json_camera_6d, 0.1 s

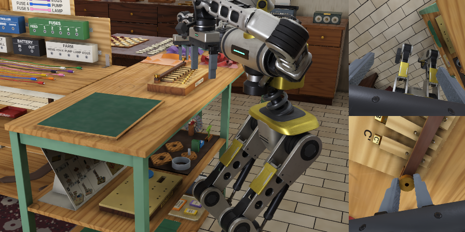R 49 -307 2300, -1 94 35, -97 7 -22, 24. L 86 -140 1317, -1 94 35, -38 -33 86, 110. Base. Camera 1371, 1 -94 -35
{"right": {"position": [0.049, -0.307, 2.300], "rotation": [0.232, 0.346, -0.909, -0.973, 0.074, -0.220], "gripper": 0.024}, "left": {"position": [0.086, -0.140, 1.317], "rotation": [-0.924, 0.129, -0.361, -0.383, -0.327, 0.864], "gripper": 0.110}, "base": [0.000, 0.000, 0.000]}

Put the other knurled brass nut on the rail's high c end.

{"right": {"position": [0.049, -0.301, 2.302], "rotation": [0.233, 0.346, -0.909, -0.973, 0.074, -0.221], "gripper": 0.000}, "left": {"position": [0.086, -0.140, 1.317], "rotation": [-0.924, 0.129, -0.361, -0.383, -0.327, 0.864], "gripper": 0.110}, "base": [0.000, 0.000, 0.000]}
